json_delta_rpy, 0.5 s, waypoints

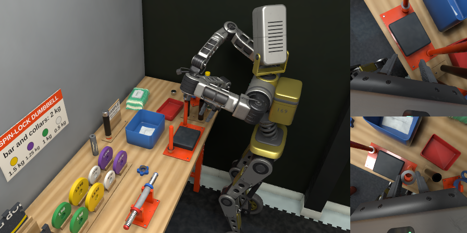R 428 29 219, 20 16 -97, 65 -76 0, 36. L 311 57 135, 31 36 -88, 77 -64 1, 58. Base. Camera -42 1367 1183, 29 -73 -62, -92 -39 2

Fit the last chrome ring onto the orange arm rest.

{"right": {"position": {"x": 0.3, "y": 1.3, "z": -9.9}, "rotation": {"roll": 0.2, "pitch": -0.1, "yaw": 0.0}, "grip": 0.23}, "left": {"position": {"x": -0.1, "y": -0.1, "z": 0.1}, "rotation": {"roll": -0.1, "pitch": 0.0, "yaw": 0.0}}, "base": {"forward": 0.1, "left": 0.1, "turn_left": 0.0}}
